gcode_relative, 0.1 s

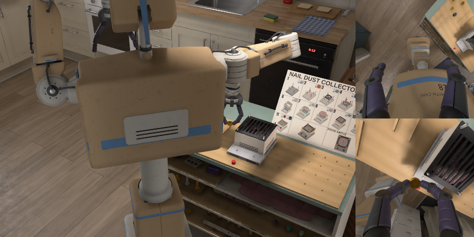R 263 -378 159, 0 1 -100, -30 -95 -1, 18, tips 0 -17 146, 0 18 146. L 275 72 559, 0 0 -100, 0 -100 0, 126, tips 0 75 146, 0 -74 147. Base. Camera -1074 140 1148, 81 -17 -56, -22 -97 -2

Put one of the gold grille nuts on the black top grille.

T1 G91 G1 X0.1 Y-7.1 Z3.2 A0.1 B0.0 C8.8 S3.2
